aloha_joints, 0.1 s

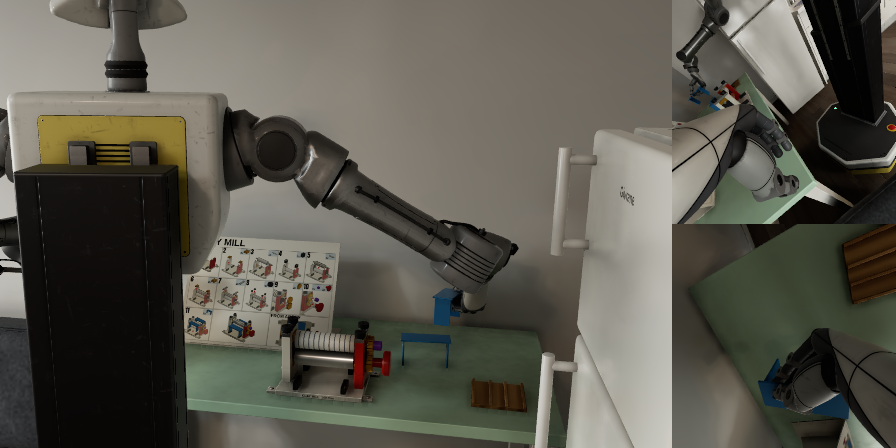R joints -1 59 0 81 79 -50 144, 576 -668 171, 92 31 -25, -22 -13 -97, 0, tips 17 42 133, 24 56 136, 6 55 135, -11 54 132. L joints 14 59 -35 120 89 -74 -68, 402 267 133, 0 0 -100, 34 94 0, 36, tips 14 -25 134, 26 -77 136, 6 -77 135, -11 -43 71. Torso joints 923. Base. Camera -1052 -299 707, 98 -3 -21, -3 -100 1
[0.240, 1.028, -0.610, 2.101, 1.550, -1.288, -1.181, 0.34, 0.014, -0.025, 0.134, 0.026, -0.077, 0.136, 0.006, -0.077, 0.135, -0.011, -0.043, 0.071, -0.021, 1.036, 0.004, 1.422, 1.375, -0.874, 2.516, 0.00, 0.017, 0.042, 0.133, 0.024, 0.056, 0.136, 0.006, 0.055, 0.135, -0.011, 0.054, 0.132, 0.923, 0.000, 0.000, 0.000]

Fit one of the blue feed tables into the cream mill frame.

[0.239, 1.028, -0.609, 2.101, 1.550, -1.287, -1.181, 0.34, 0.015, -0.025, 0.134, 0.026, -0.077, 0.136, 0.006, -0.077, 0.135, -0.011, -0.044, 0.070, 0.027, 1.068, -0.015, 1.454, 1.461, -0.984, 2.413, 0.00, 0.019, 0.079, 0.113, 0.019, 0.030, 0.121, 0.006, 0.045, 0.129, -0.011, 0.045, 0.128, 0.923, 0.000, 0.000, 0.000]
